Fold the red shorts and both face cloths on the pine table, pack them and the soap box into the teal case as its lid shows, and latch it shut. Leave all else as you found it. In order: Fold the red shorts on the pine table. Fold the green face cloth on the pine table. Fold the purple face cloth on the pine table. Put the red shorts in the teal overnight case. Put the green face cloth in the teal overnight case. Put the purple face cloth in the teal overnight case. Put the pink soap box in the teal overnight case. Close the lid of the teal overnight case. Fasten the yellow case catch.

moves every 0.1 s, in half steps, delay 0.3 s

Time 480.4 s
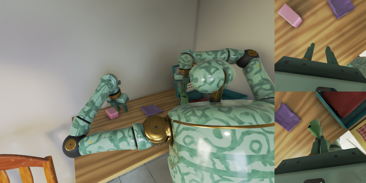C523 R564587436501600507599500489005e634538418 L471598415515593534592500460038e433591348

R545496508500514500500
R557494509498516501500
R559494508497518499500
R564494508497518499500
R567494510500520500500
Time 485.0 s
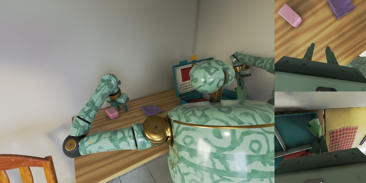C523 R675601466514595471554469422005e681555410 L471598415515593534592500460038e433592348

R482520532
R483520534
R485520533
R484522531503500501500
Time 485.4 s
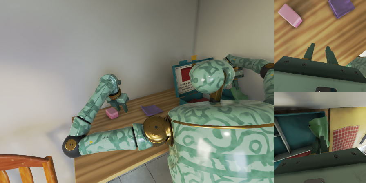C523 R671605473516593467554464424005e671557419 L471598415515593534592500460038e433592348

R486524530
R486524527504500502500
R485524526506500501500
R488524522
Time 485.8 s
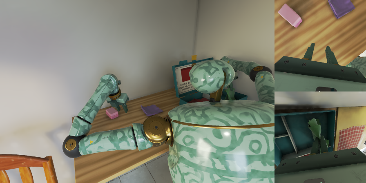C523 R668610480516593468554465423005e664562425 L471598415515593534592500460038e433592348

R490524518503500501500
R492524517504500502500
R492522514504500502500
hold
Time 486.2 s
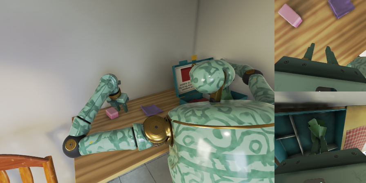C523 R665615486515594470554467422005e658567430 L471598415515593534592500460038e433592348

R498502501
hold
hold
R502486496497496499500e486480497
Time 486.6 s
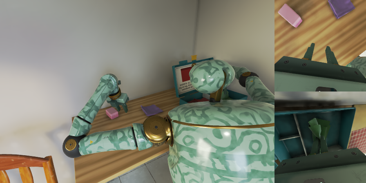C523 R664620489514595472554469422005e655571432 L471598415515593534592500460038e433592348

R504474491497494499500e478460495 Le501496494
R503476493e486470492
Re493490497
R502502499
hold
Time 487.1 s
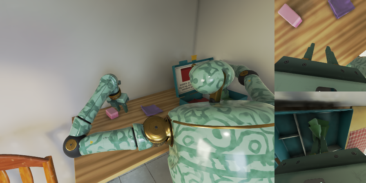C523 R664618488515595472556468423005e653567431 L471598415515593534592500460038e433592348

hold
hold
hold
R504486495501500502500
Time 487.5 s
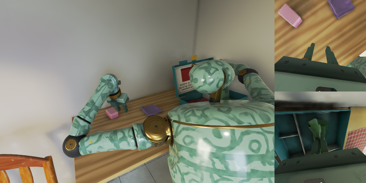C523 R664616488515595472557469424005e652566431 L471598415515593534592500460038e433591348

R510472489504500502500
R514464484505500504500e536472475
R515462479505500504500e543474474 Le503498498
R517460473501500502500e539474471
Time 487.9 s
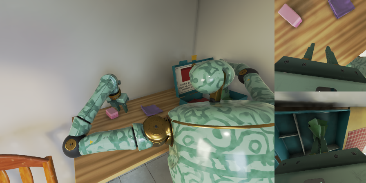C523 R664616488514595472557469424005e653565431 L471598415515593534592500460038e433591348

R517458466499500498500e534474475
R519470462496500498500e537482473
R520478460493500497500e537484468
R521488457
